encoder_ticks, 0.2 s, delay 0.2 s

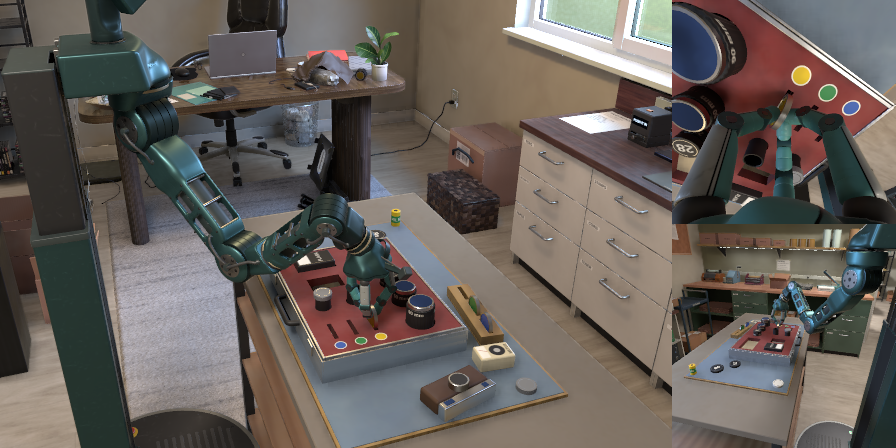R joints 51 37 95 33 -100 144, 447 -348 98, 5 0 -100, -100 -1 -5, 4, tips 0 -14 152, 7 4 149, -7 4 150. Torso joints 592. Base. Camera 15 -1437 885, 28 85 -45, 95 -32 -1
2626,2468,3133,2420,906,3686,4,0,-14,152,7,4,149,-7,4,150,592,0,0,2048

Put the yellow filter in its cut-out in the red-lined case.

2626,2458,3126,2419,921,3676,0,0,2,143,-4,-6,140,5,-7,140,592,0,0,2048
